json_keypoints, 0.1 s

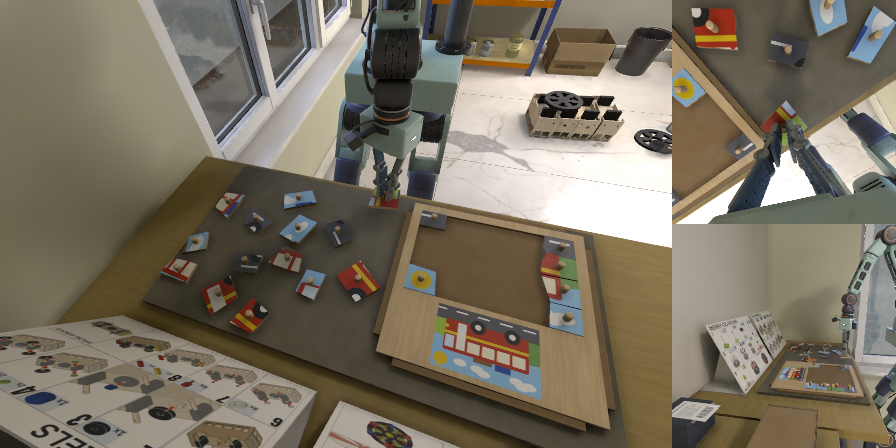R 349 66 82, 1 0 -100, -39 -92 -1, 11. Base. Camera 825 151 576, -57 -25 -78, -32 94 -7
{"arm": {"points": [348.3, 65.1, 202.1, 354.9, 79.8, 82.2, 343.1, 51.6, 82.0]}, "base": [0.0, 0.0, 0.000]}

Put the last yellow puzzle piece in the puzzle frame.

{"arm": {"points": [354.5, 75.7, 210.3, 357.5, 86.2, 90.4, 352.8, 66.7, 90.3]}}
